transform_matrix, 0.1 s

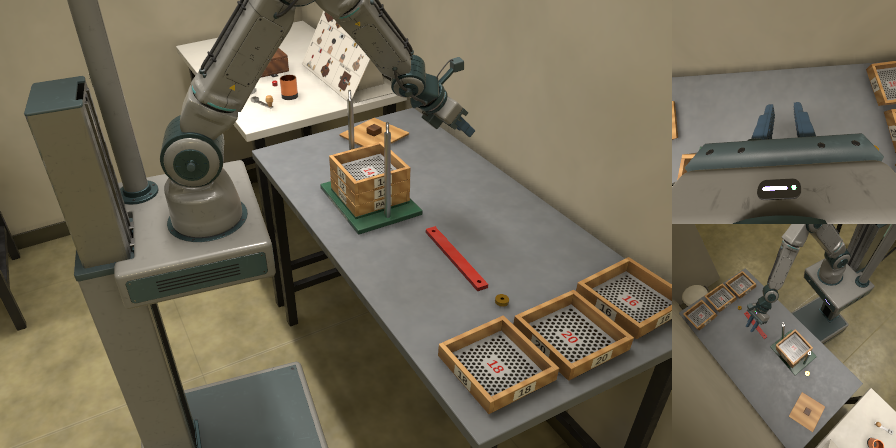R 670 70 280, 68 12 -72, 18 -98 0, 28. Base. Camera 57 -1076 950, 20 78 -59, 96 -28 -5
matrix: 0.709 0.179 0.682 0.670 0.132 -0.984 0.121 0.070 0.692 0.005 -0.722 0.280; gripper: 0.028
base: 0.000 0.000 0.000

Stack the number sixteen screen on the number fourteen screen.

matrix: 0.698 0.179 0.694 0.702 0.125 -0.984 0.128 0.024 0.705 -0.002 -0.709 0.268
